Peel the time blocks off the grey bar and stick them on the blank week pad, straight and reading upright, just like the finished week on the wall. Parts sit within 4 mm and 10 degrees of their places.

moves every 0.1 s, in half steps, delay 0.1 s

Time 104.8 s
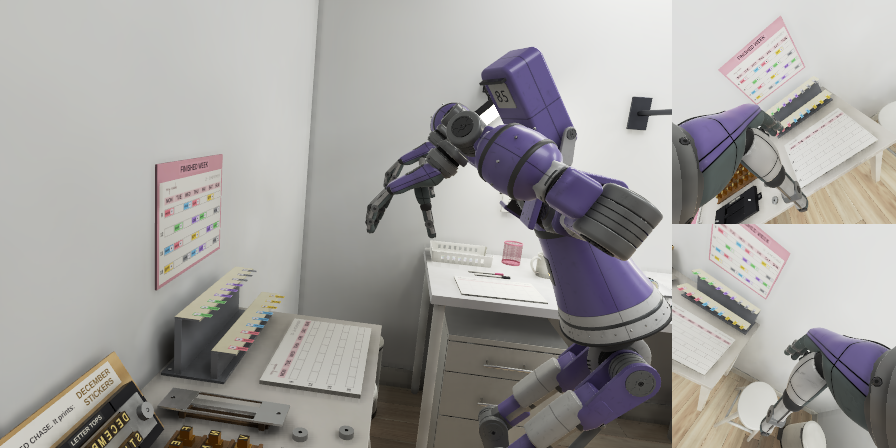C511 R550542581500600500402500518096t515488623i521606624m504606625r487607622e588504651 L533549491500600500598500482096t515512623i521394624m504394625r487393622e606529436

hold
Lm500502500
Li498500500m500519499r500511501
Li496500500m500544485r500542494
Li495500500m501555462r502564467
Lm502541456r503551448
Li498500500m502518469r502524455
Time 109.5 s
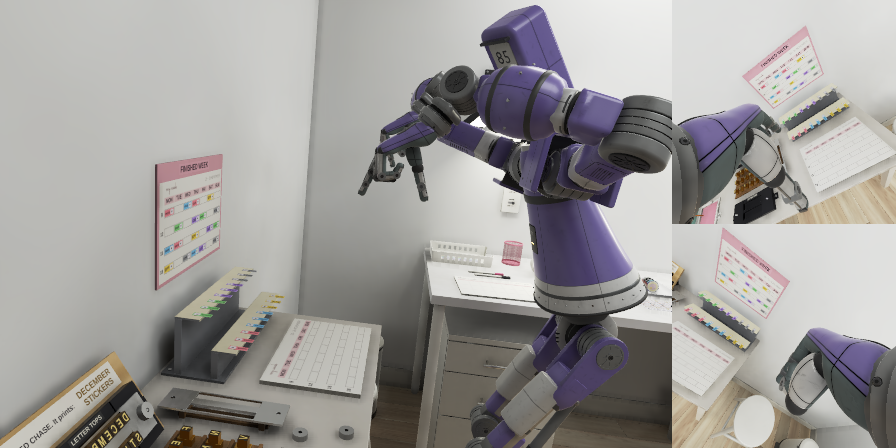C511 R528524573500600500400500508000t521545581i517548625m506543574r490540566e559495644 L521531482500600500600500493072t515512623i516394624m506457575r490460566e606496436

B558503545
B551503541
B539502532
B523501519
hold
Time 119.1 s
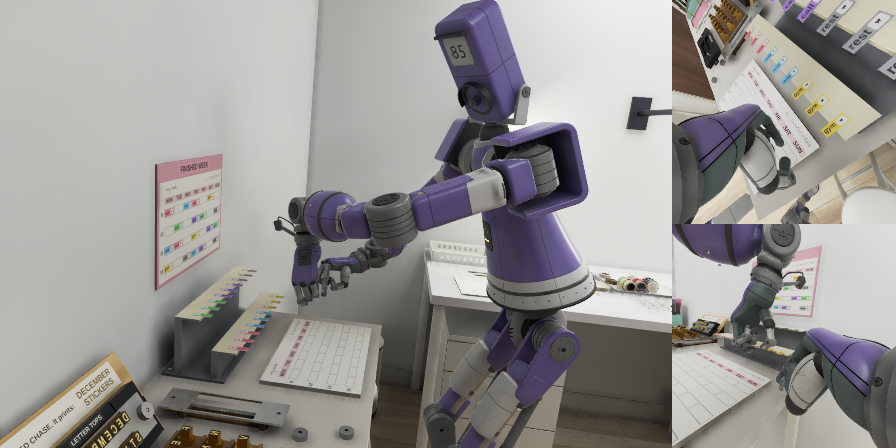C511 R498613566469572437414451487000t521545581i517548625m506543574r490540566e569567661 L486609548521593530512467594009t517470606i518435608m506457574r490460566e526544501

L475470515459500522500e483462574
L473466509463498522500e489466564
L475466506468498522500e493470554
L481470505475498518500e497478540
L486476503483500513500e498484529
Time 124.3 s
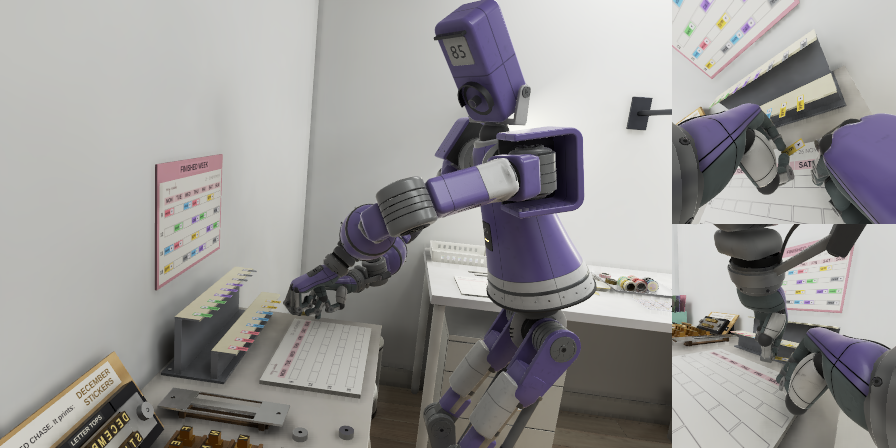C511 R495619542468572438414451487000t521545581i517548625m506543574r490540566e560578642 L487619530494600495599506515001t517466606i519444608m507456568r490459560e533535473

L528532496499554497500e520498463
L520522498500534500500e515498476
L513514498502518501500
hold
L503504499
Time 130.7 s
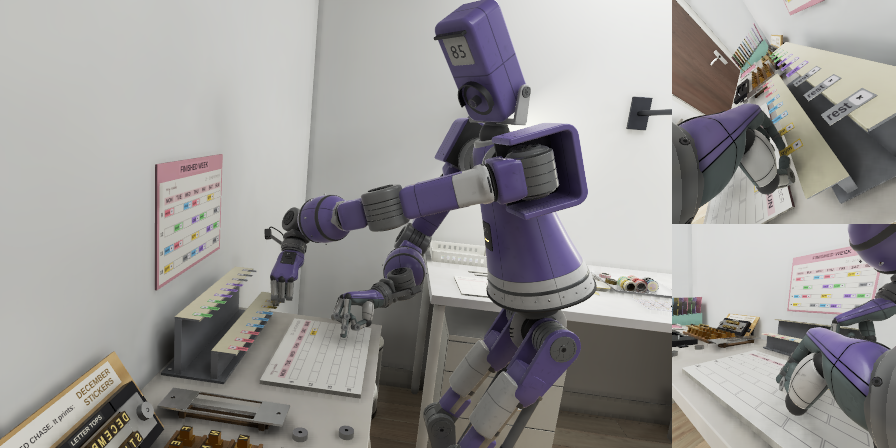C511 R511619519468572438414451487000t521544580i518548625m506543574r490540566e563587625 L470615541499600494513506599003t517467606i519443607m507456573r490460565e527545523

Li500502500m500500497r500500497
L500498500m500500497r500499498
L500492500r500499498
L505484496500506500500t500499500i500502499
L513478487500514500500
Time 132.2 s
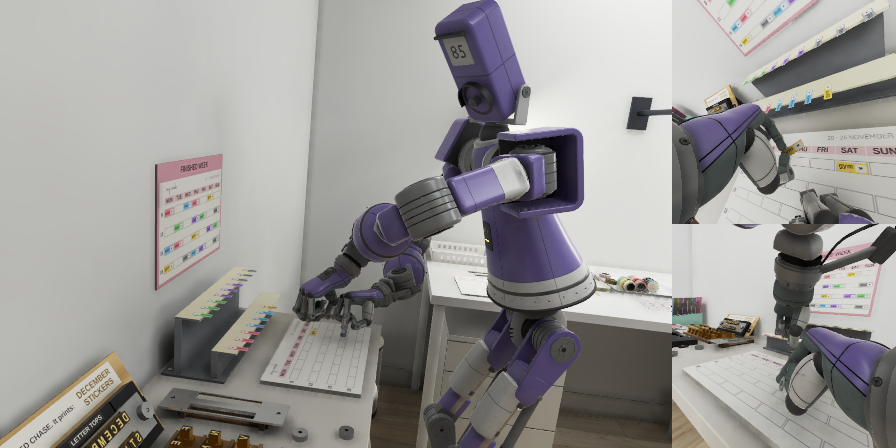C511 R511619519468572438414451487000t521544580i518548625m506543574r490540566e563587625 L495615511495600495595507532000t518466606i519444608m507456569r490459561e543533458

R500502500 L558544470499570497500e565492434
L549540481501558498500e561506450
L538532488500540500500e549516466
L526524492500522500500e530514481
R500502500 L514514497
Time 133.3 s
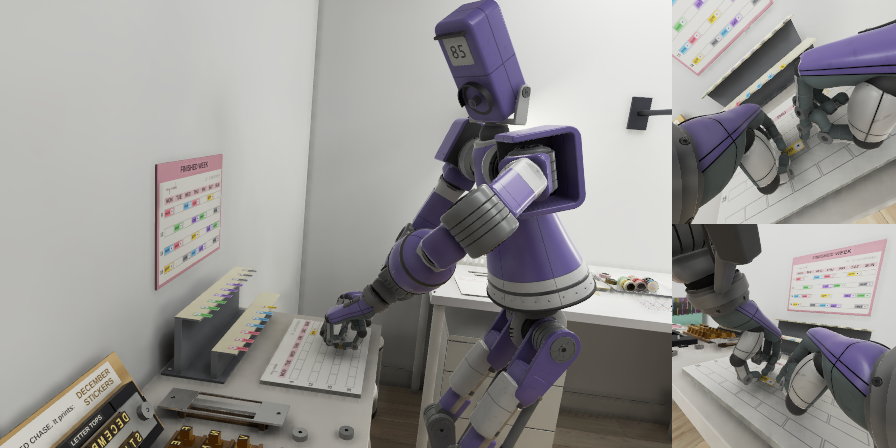C511 R511620518468572438414451487000t521544580i518548625m506543574r490540566e563587624 L507625506494600497599505487000t518466606i519444608m507456569r490459561e556535446

R496510472 L496510500
R500516481 L497512498500502500500
R501518491 L500512500
R500520500 L500508500
R501520503
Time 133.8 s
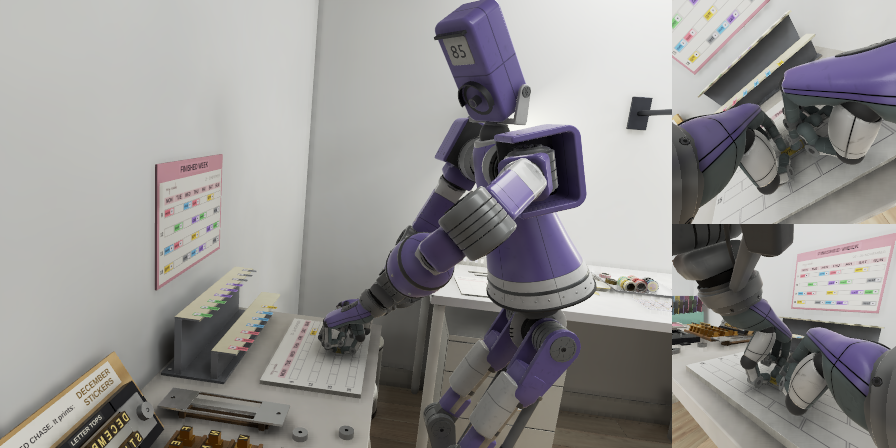C511 R510624514468572438414451487000t521544580i518548625m506543574r490540566e563588619 L507627506494600497599505486000t518466606i519444608m507456569r490459561e556536447

R499520502 L500502500
R499514502
hold
R499512502
hold
Ri499498499 Lt500497499
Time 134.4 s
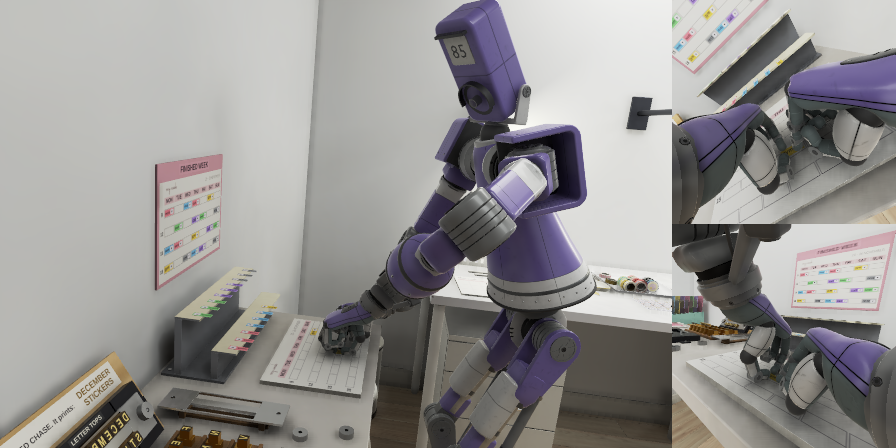C511 R510625514468571437414450487000t521544580i518549625m506543574r490540566e564589619 L507627506494600496599505486000t518466606i519444608m507456569r490459561e556536447

Lt500499500i500500499m500500501r500500501
Lt500503501i499495499m500500504r500501503
Lt500505501i498492499m499500505r500501505
Ri500497499 Lt500507502i498492500
Lt500505500
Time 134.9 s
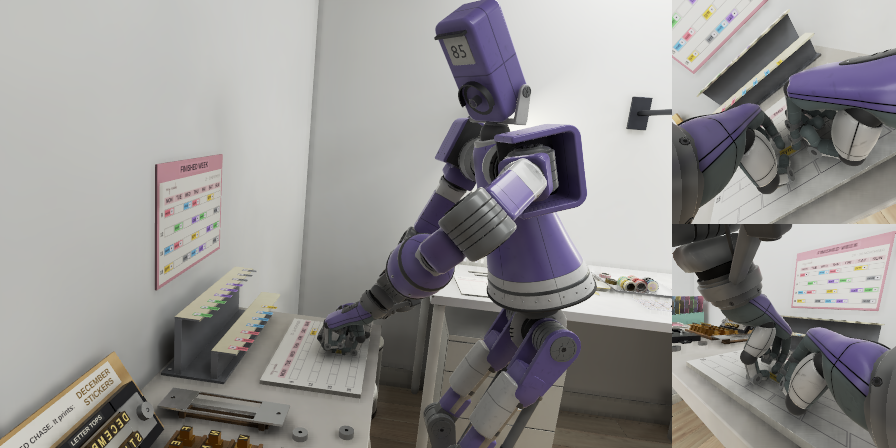C511 R510625514468571437414450487000t521544580i517550625m506543574r490540566e564589619 L507628506494600497599505486008t517469607i518437608m506456573r490460565e556536447

Lt500502500i500498500m500500501
L498500499
Ri500496499
L503498499
L505496499
L507488497
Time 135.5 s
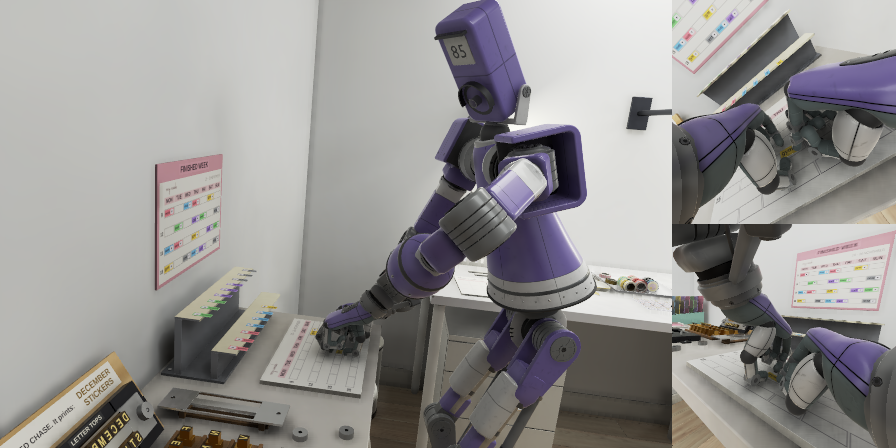C511 R510625514468571437414450487000t521544580i517549625m506543574r490540566e564589619 L507627506494600497599505486010t517471607i518435608m506456574r490460566e556536447

R499508502 L499482497500498500500
R500496504 L485476498500488500500
R500484504 L468474499500474500500
R500484504e488494509 L448464513502452501500e454498533
Ri500501500e488494504 L436456529502434501500e431504559
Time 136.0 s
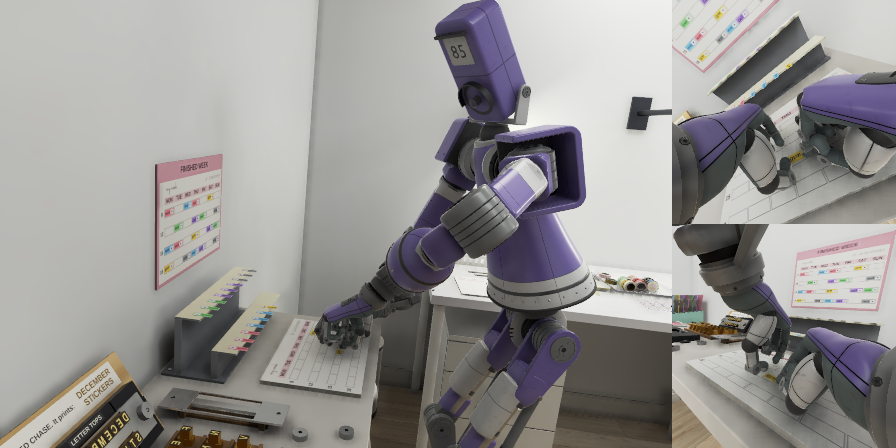C511 R510623514468572438414451487000t521544580i518546624m506543574r490540566e563588620 L504622505494600496600506499010t517471607i518435608m506456574r490460566e553535449

L434456547502424501500e417512583
R499498497 L435458557502416501500e414520602
R503494488 L438466563500416500500e421526616
R507490474 L438470568500416500500e429528628
R510488452 L434478570502414501500e439526639
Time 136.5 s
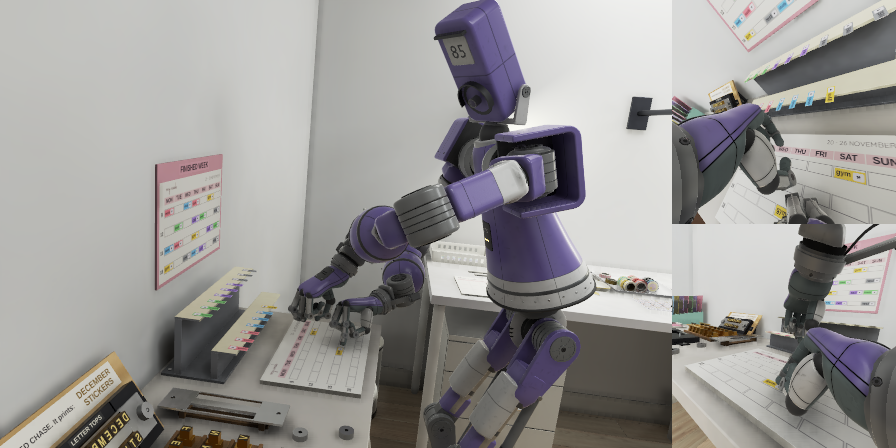C511 R510622514468572438414451487000t521544580i518545624m506543574r490540566e562588619 L489612516496600495582506557010t517471607i518435608m506456574r490460566e537538467

R512490437 L433488564501416503500e455524643
R515492429 L436502552501426503500e470522638
R515494429 L441512539501436503500
R514496431 L454520521502452501500
R515498429 L469522509499470502500
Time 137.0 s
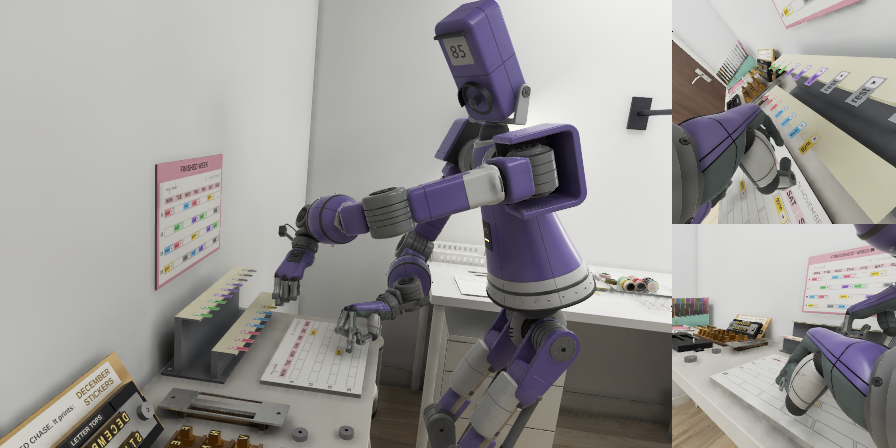C511 R513620499468572438414451487000t521544580i518545624m506543574r490540566e562589606 L473610531499600495527505596010t517471607i518435608m506456574r490460566e526544502

R514500443 L484520500499486502500
R510502457e492492460 L491518499
R505500477e485490479 L496512500
R500500493
hold
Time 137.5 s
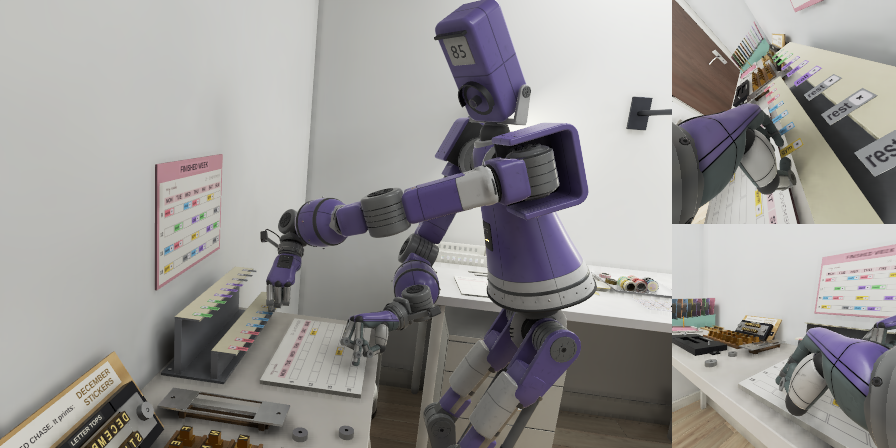C511 R516619486468572438414451487000t521544580i518545624m506543574r490540566e562588593 L468615532499600495513505599011t517471607i518435608m506456574r490460566e527546514

hold
hold
hold
Lt500495499i500504500
Li500505500
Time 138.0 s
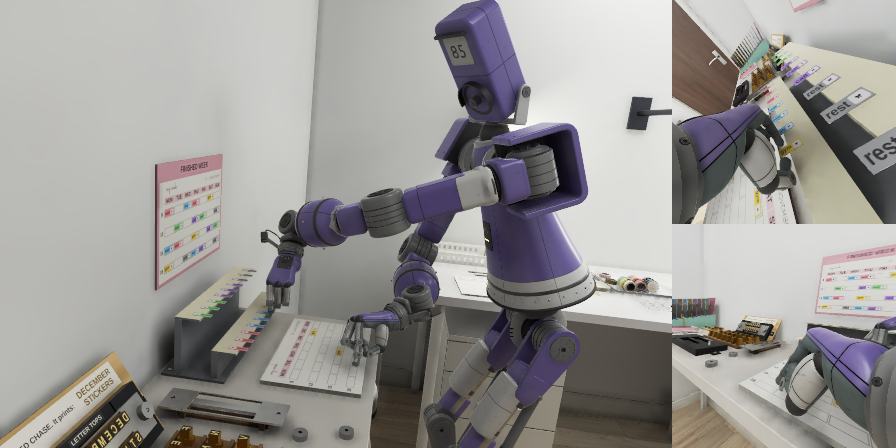C511 R516619486468572438414451487000t521544580i518545624m506543574r490540566e562588593 L468615532499600495513505599009t517470607i518436608m506456574r490460566e527546513

Lt500495500
Li500505500
Lt500500501i500505500
Lt500504500i500505500
Lt500501499i500501499
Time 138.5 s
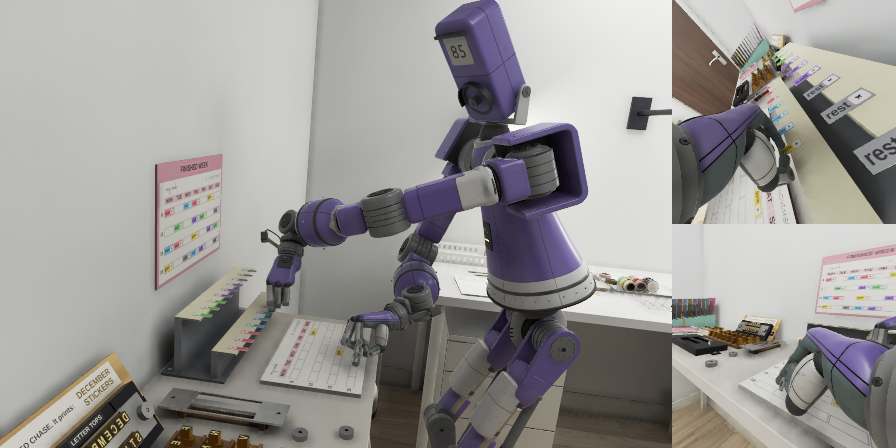C511 R516619486468572438414451487000t521544580i518545624m506543574r490540566e562588593 L468615532499600495513505599003t517467607i518442608m506457574r490460566e527546513

Lt500499498i500501498m500500498r500500498
L499498502t500497499i500502499m500500497r500500497
Re493496500 L500494500m500500497
L502488497500502500500m500500497r500500497
Re483492501 L508482486500508500500t500498500i500502499m500500497r500499498
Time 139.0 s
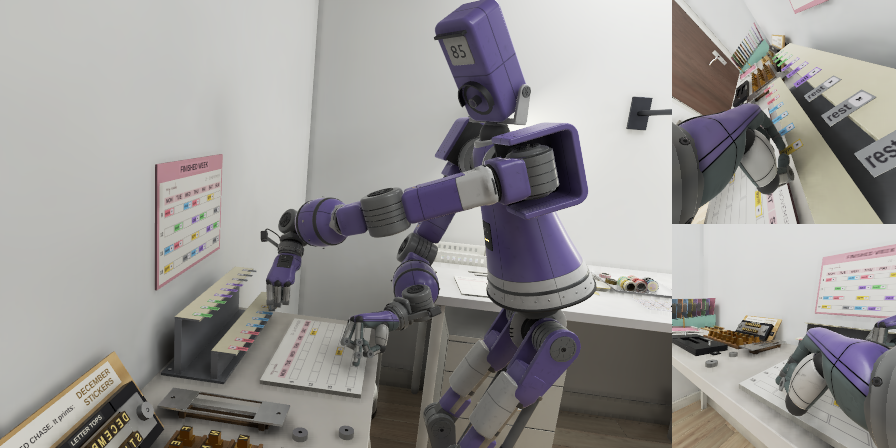C511 R516619486468572438414451487000t521544580i518545624m506543574r490540566e561587593 L468614532499600495514505599001t517466606i519443608m506456571r490460563e527545512

L515478467500518500500i500502499r500499498
R500498500 L527478437498534499500
L536484410498548499500e519476350
R501498498 L545494394498558499500e537470338
L551500388499566497500e557466336
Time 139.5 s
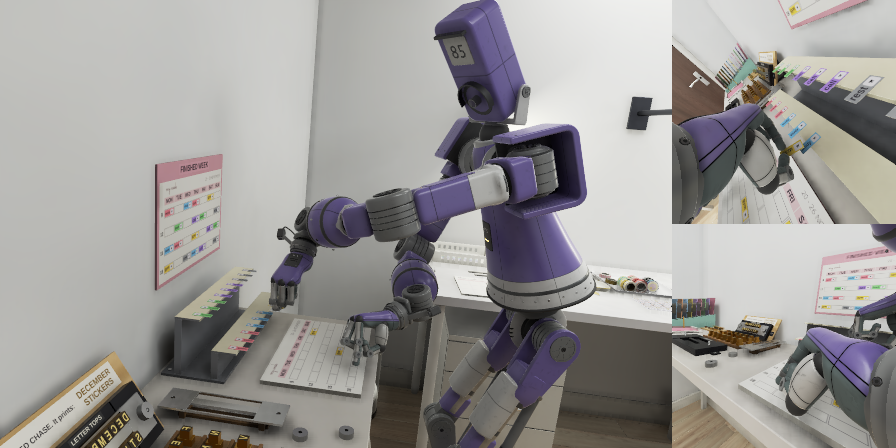C511 R516619486468572438414451487000t521544580i518545624m506543574r490540566e559587594 L474609518497600494539506592001t517466606i519444607m506456569r490459561e528543491

L555508393499570497500e576468347
L559512395499570497500e592466359
L562518397499568497500e607468373
L566522399499568497500e620470388
L569528409498570499500t500497499e625474405
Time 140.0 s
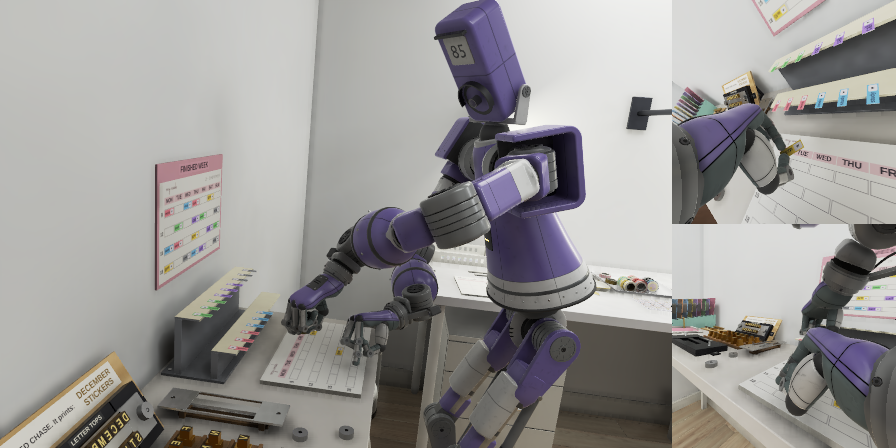C511 R516619486468572438414451487000t521544580i518545624m506543574r490540566e560586593 L491613488496600495588506547001t517466606i519444607m506456569r490459561e554533447

R500502500 L571532421498568499500e620476425
L569536437498564499500e608482446
L567536452501560498500e587484464
R500500500 L560536471501548498500
L548528487501534498500
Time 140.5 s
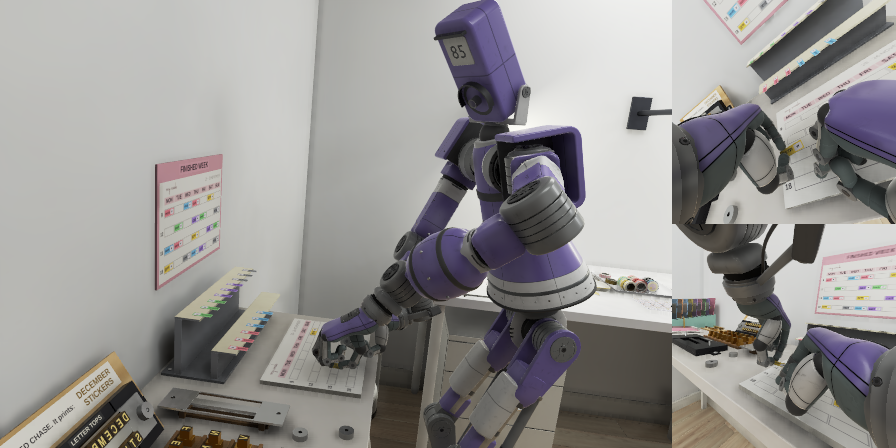C511 R516619486468572438414451487000t521544580i518545624m506543574r490540566e559587593 L508621473494600496600506495000t517465606i519444608m506456569r490459561e579528434

L533522496500518500500
L518512501
R500502500 L508506502
L502502501
hold
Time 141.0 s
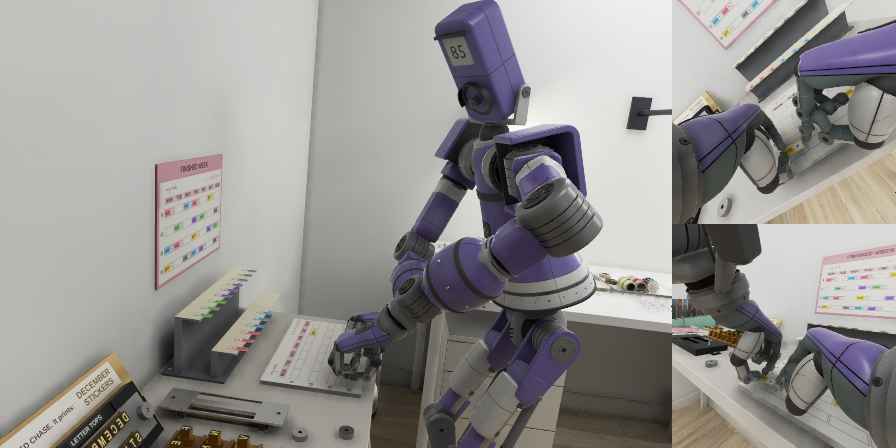C511 R516620486468572438414451487000t521544580i518545624m506543574r490540566e560587593 L513624473494600497599506487000t517465606i519444607m506456569r490459561e582529434

L500500500
R499500495 L497500501
R497504482 L497504501
R495508474 L496508500
R496514476 L498512499
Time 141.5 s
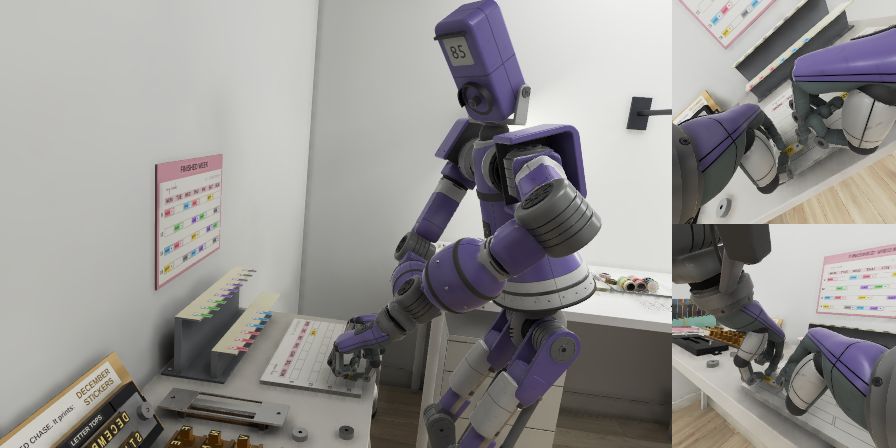C511 R515620483468572438414451487000t521544580i518545624m506543574r490540566e560586590 L512625473494600497599505487000t517465606i519444607m506456569r490459561e581529434

R498516485 L498512499
R501518494 L500510500500502500500
R502518501 L500508500
R500520504e499498497 L500504500
R501518503
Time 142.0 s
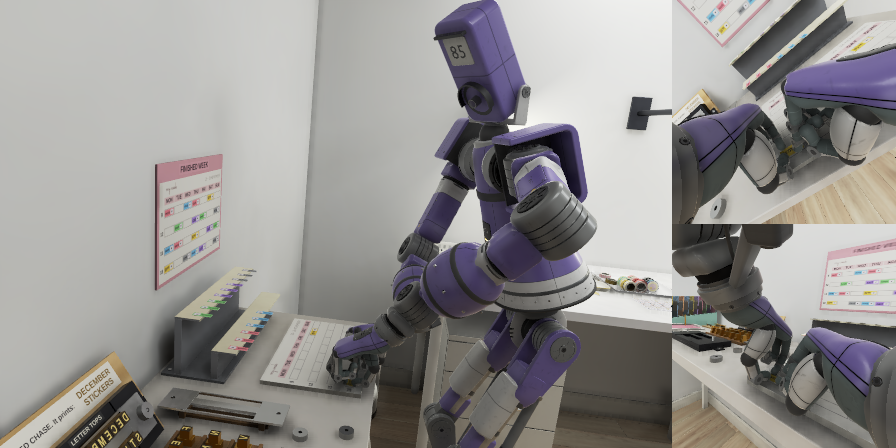C511 R515624481468572438414451487000t521544580i518545624m506543574r490540566e561586587 L512628473494600497599505486000t517465606i519444608m506456569r490459561e580530434

R499516502i500501500
hold
hold
Ri499501500 Lt501498499i500503499
Lt501500499i500501499m500500501r500500501
Lt501503501i500496500m500500502r500501503
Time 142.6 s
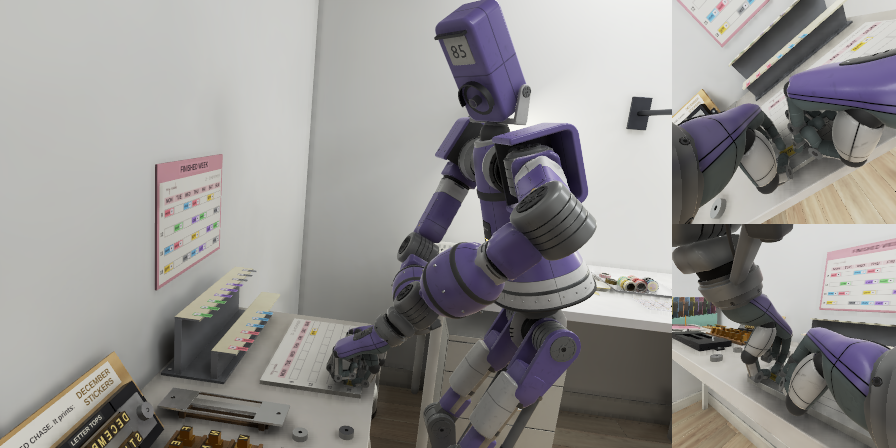C511 R516625481468571437414450487000t521544580i518546624m506543574r490540566e561586587 L512627473494600496599505486000t517465606i519444608m506456569r490459561e580530434

Lt501505501i499492500m500499504r500501505
Lt501506502i499492500
Ri499502501 Lt501506501m500500502
Lm500500502
Lt500503499
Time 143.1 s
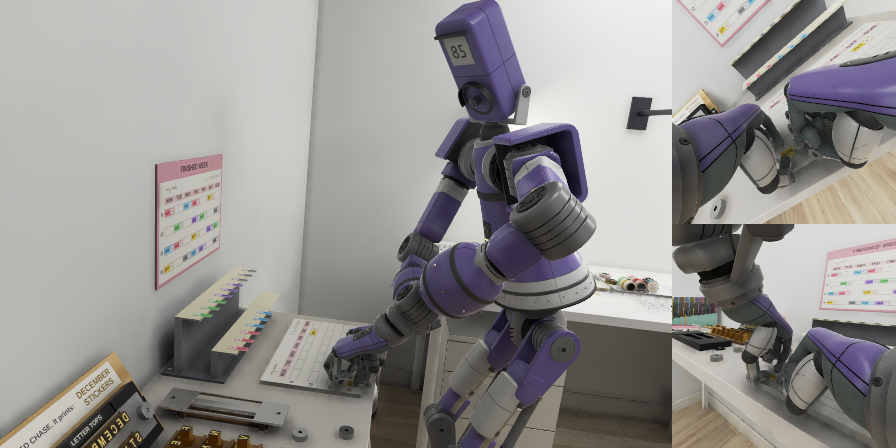C511 R516625481468571437414450487000t521544580i517546624m506543574r490540566e561586587 L512627473494600497599506486010t518471607i518436608m506456573r490460566e580530434

Ri499503501 Lm500500501
Ri499503501 L503500499t500500499
L507498497t500499500
L507490497t500498500
R496512502 L500484496
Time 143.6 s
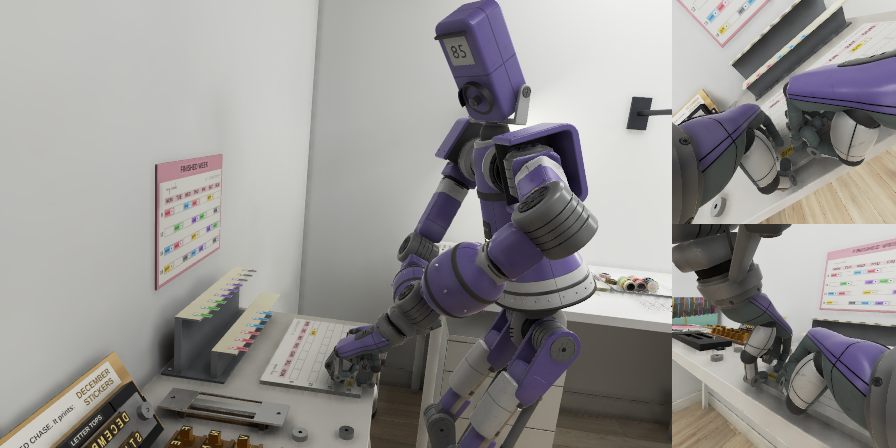C511 R516625481468571437414450487000t521544580i517548625m506543574r490540566e561586587 L513627473494600497599505486011t518472606i518435608m506456574r490460566e582530434

R496502502 L486478501500492500500
R495488504 L467476508501482498500
R497482510 L443468524502466501500
R500482516i500499500 L425460539502450501500
R504488528 L420456554502436501500e397512543
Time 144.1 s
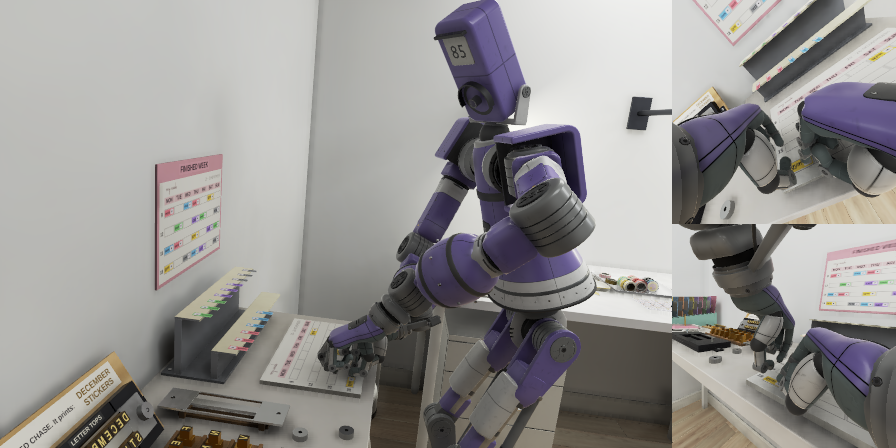C511 R515622483468572438414451487000t521544580i517550625m506543574r490540566e560586590 L505620476494600497600506503010t518471606i518435608m506456574r490460566e574530436

R506490541 L417456567500428500500
R507494551i500499500e494504552 L424464575500428500500
R508494556 L426470584502426501500
R508494556 L432476590501424503500
R508498556 L436484594499426502500e392532631
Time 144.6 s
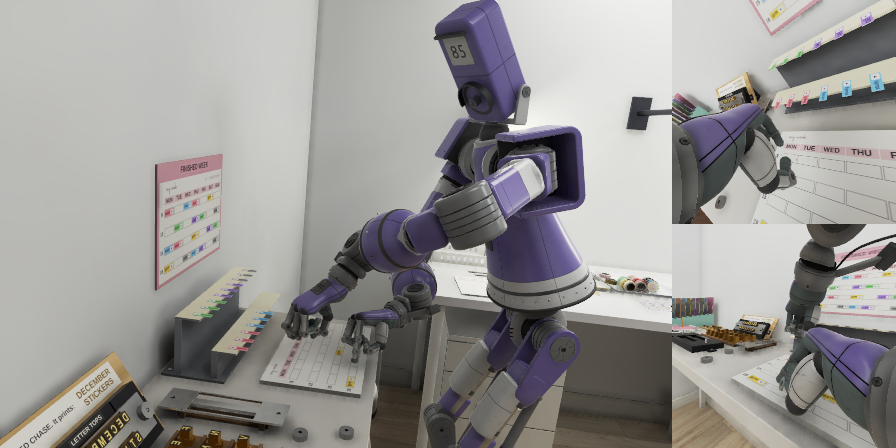C511 R517620494468572438414451487000t521544580i517547624m506543574r490540566e560588603 L486611493496600496579506561010t518471606i518435608m506456574r490460566e544535457

R506496555 L439490596499428502500e408530643
R508498556 L442496596502428501500e426530654
R509498555 L451506589502434501500e446528650
R509500555 L458516580502442501500
R507500551 L470520554499460502500
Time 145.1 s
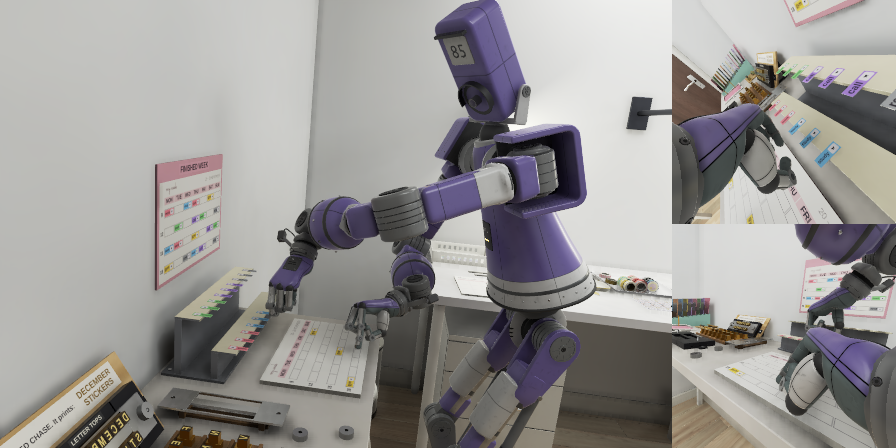C511 R519619507468572438414451487000t521544580i517547624m506543574r490540566e561588615 L472609515499600495533505594010t518471606i518435608m506456574r490460566e529541487

R506500544e502490543 L478518529499476502500
R506502532 L487518511
R502502520 L492516502
R501502510 L497514498
L498506499
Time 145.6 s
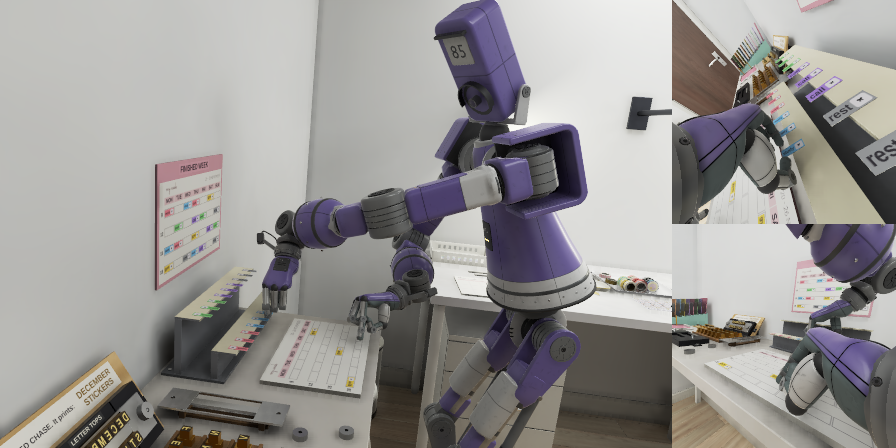C511 R520620517468572438414451487000t521544580i517547624m506543574r490540566e562586625 L467614523499600495513505599010t518471606i518435608m506456574r490460566e526545505

hold
hold
Lt500496500i501504500
Li501505500
hold
Lt500498500i500505500
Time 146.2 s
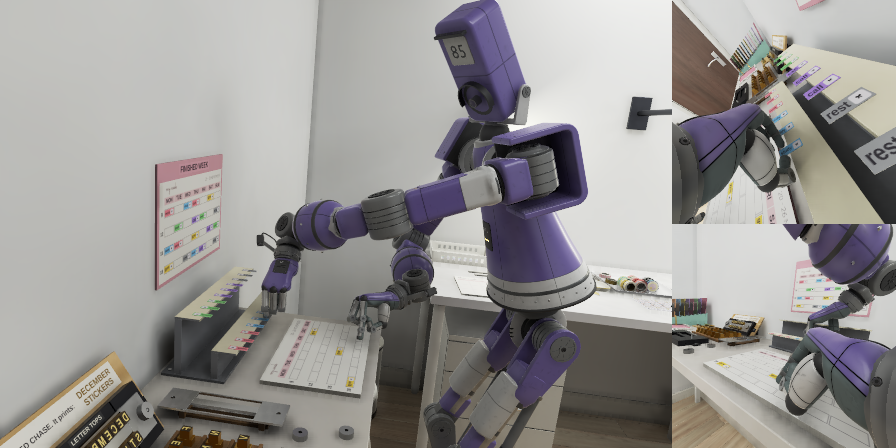C511 R520619517468572438414451487000t521544580i517547624m506543574r490540566e562586625 L467615523499600495514506599005t518467607i518439608m506456574r490460566e526545505

Lt500498500i500505500
Lt500503500i500505500
Lt500501499i500501499
Lt500499499i500501499m500500498r500500498
L501500503t500497499i500502499m500500497r500500497
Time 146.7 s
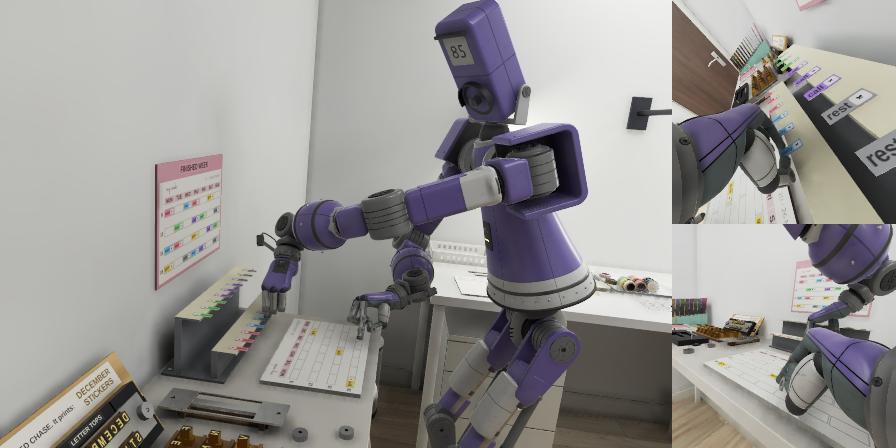C511 R520619517468572438414451487000t521544580i517547624m506543574r490540566e562586625 L467615522499600495514505599004t518468606i518442608m506456573r490460565e526545505

L501494503m500500497
L503488499500502500500m500500497r500500497
L511480497500510500500t500498500r500499498
L526476492500522500500i500502499m500500498r500499498
L549480485498538499500
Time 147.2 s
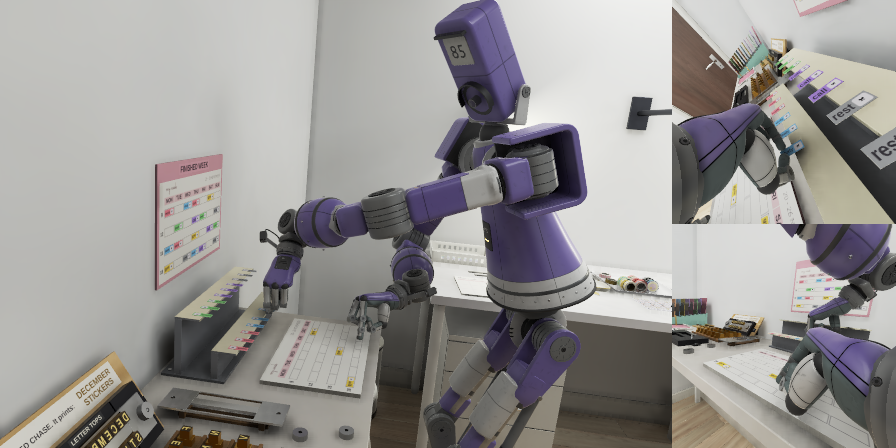C511 R520619517468572438414451487000t521544580i517547624m506543574r490540566e562586625 L469611522498600495521505598001t518466606i519444608m506456569r490459561e527544499

R500498500 L567486475498552499500t500498499e521482389
L582498468499566497500e531480379
L586510466499574497500e544480382
L590522463498580496500e553482385
L585526465499578497500e561482396
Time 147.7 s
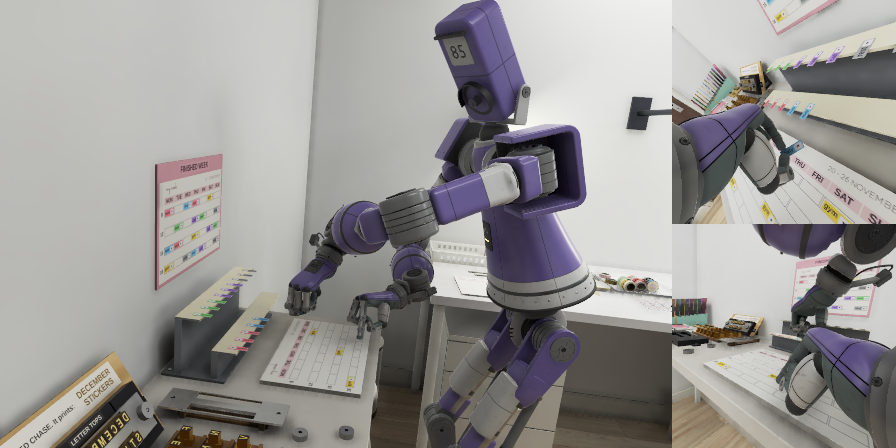C511 R520619517468572438414451487000t521544580i517547624m506543574r490540566e562586625 L489611514496600494571507570001t518466606i519444608m507456568r490459561e536539470

L585534465499578497500e568484403
R500500500 L581534467499578497500e573482411
R500502500 L577536470499576497500e575482422
R500502500 L568534476499572497500e573484434
L557530483498562499500e566492449
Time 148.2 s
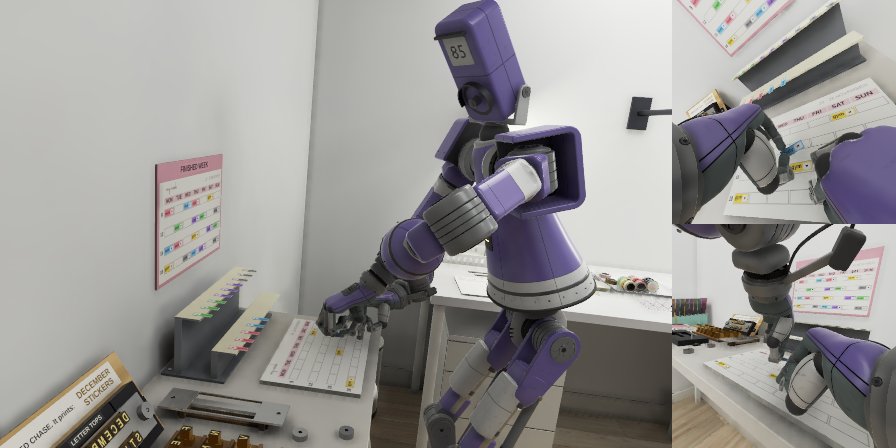C511 R520619517468572438414451487000t521544580i517547624m506543574r490540566e562586625 L509620507495600496599506510001t517466606i519444608m507456568r490459561e554535448

L548528487498548499500e559504461
L533520492501528498500e543508475
L519512495e523506488
L508506498e507502497
L503502499500500500500
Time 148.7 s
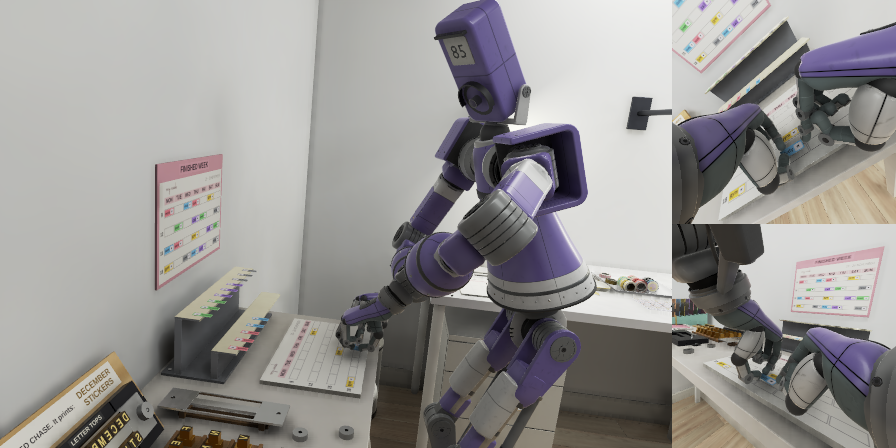C511 R520619517468572438414451487000t521544580i517547624m506543574r490540566e562586625 L517624505494600497599505487001t517466606i519444608m507456568r490459561e563536443

R500502500
hold
R499502497
R498504485 L497504501
R497508475 L496508500
R497512475 L496512500500502500500
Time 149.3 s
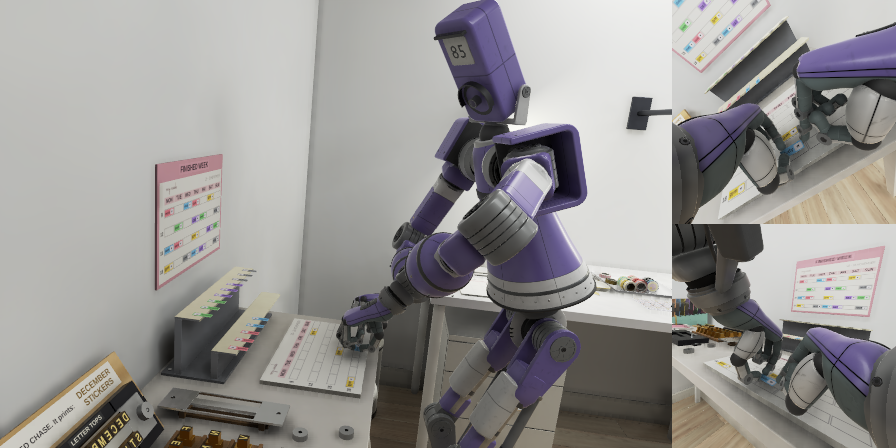C511 R520620516468572438414451487000t521544580i517547624m506543574r490540566e562587622 L517625505495600497599505487001t517466606i519444608m507456568r490459561e562536443

R497516482 L498512499
R500518493 L500510500500502500500
R501518498 L500508500500502500500
R501520503
R501520503 Lt500497498i500502500
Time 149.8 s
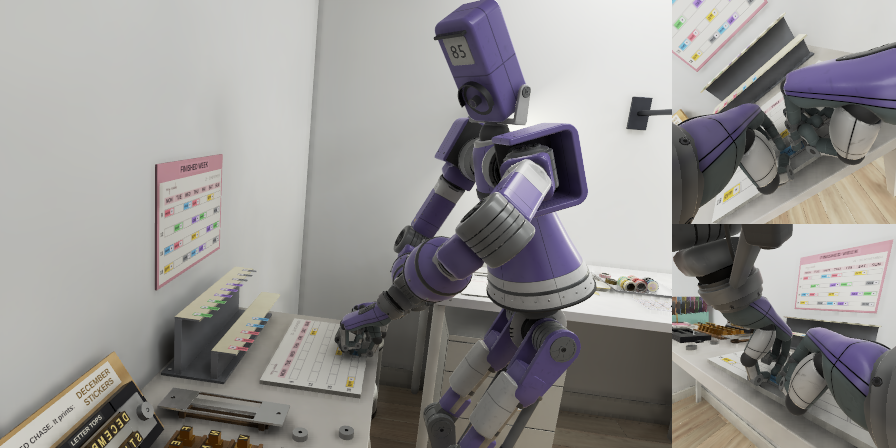C511 R519624513468572438414451487000t521544580i517547624m506543574r490540566e563588619 L516627505494600497599505485001t517466606i519444608m507456568r490459561e562537443

hold
L500502500
hold
hold
Lt500498499i500501500
Lt500499500
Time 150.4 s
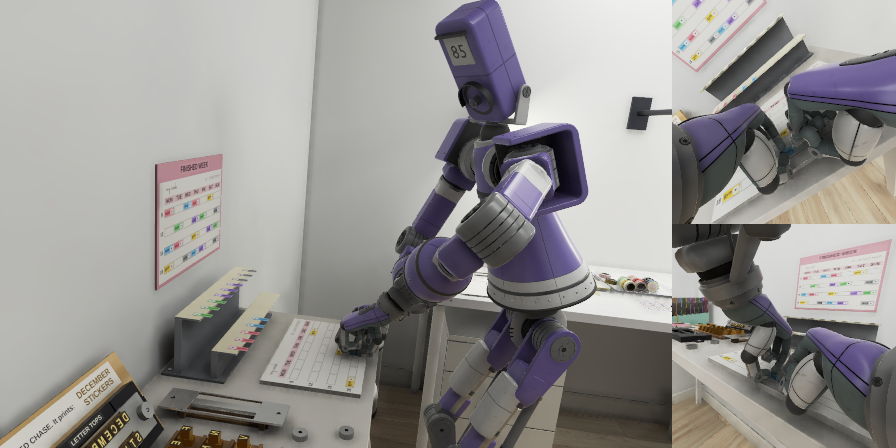C511 R520625513468571437414450487000t521544580i517548625m506543574r490540566e564588619 L516627505494600497599505485001t517465606i518444608m507456568r490459561e562537443

Lt500501500i500499500
Lt500502500i500498500
Lt500503500i500497500
Lt500504501i499497500
Lt500505500i499492500m500500501r500500501
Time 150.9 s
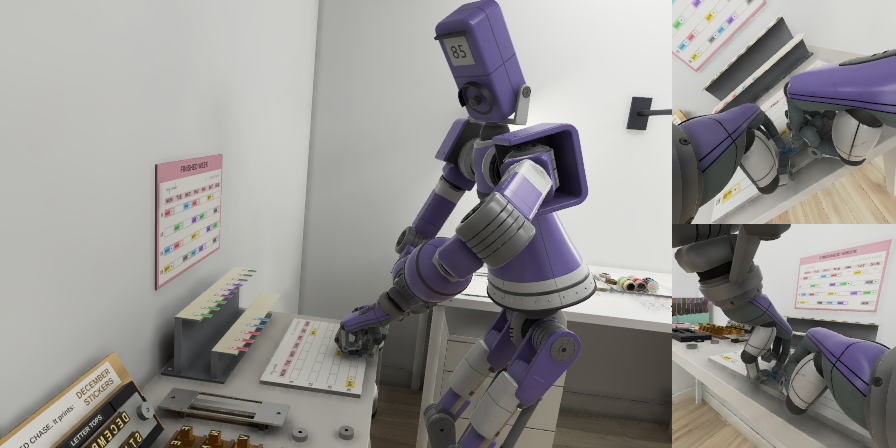C511 R520625513468571437414450487000t521544580i517548625m506543574r490540566e564588619 L516628505494600497599505485004t517468606i518442607m506456568r490459561e562537443

Lt500503500i499494500m500500502r500501503
Lr500501504
Lm500500504
Lm500500504r500500502
L503498499
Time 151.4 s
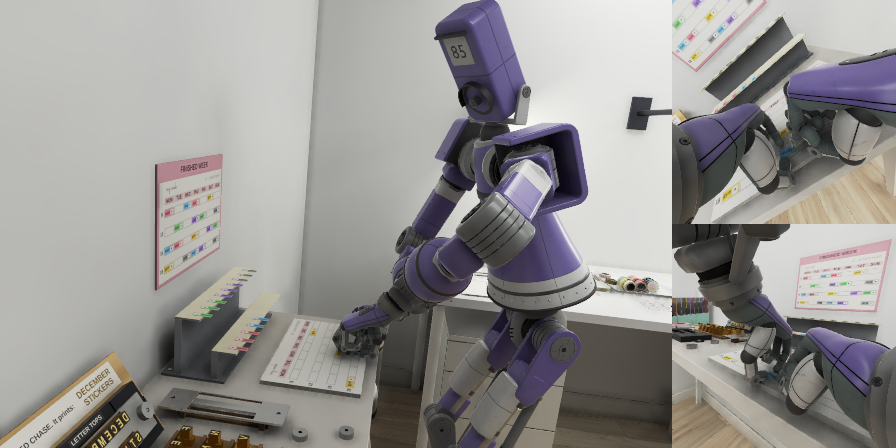C511 R520625513468571437414450487000t521544580i517548625m506543574r490540566e564588619 L516628505494600497599505485010t517471606i518436608m507456572r490460565e562537443

L507494500r500500501
L507488497
R498510503 L498482499500498500500
R498498503e491494504 L481476500500486500500
R497486505 L460474504502470501500
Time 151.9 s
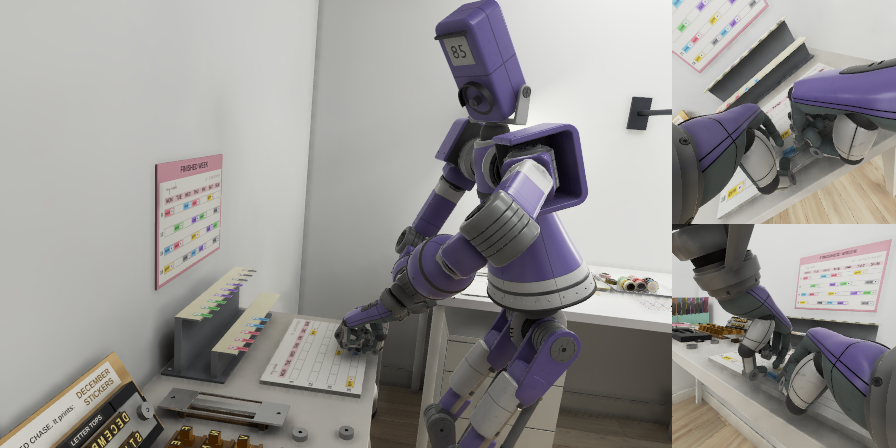C511 R520624513468571438414450487000t521544580i517548625m506543574r490540566e563588620 L516624505494600497599505488010t517471606i518435608m507456574r490460566e563536443

R491482504 L435466510502450501500e446502535
R481484500 L422460513502434501500e428506552
R467486496 L412456517502422501500e417510567
R456490495 L411460516500416500500e419514580
R451492496 L408464517500414500500e421514588
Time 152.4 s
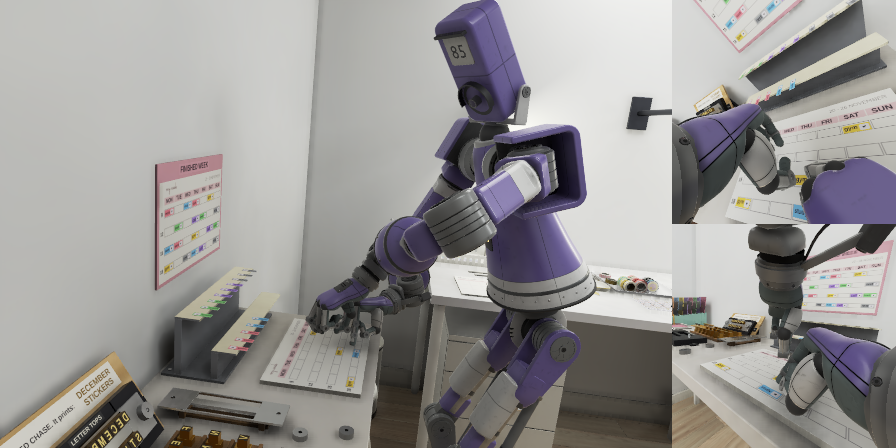C511 R514621513468572438414451487000t521544580i517547624m506543574r490540566e559586620 L497615507496600496589506545010t517471606i518435608m507456574r490460566e546538456

R448492497 L406466520501414503500e426514598
R448496497 L406478520501414503500e433518607
R447494496 L406486520501418503500e442518615
R447498496 L412502517502424501500e452520621
R448498497 L426514514502434501500e465520619
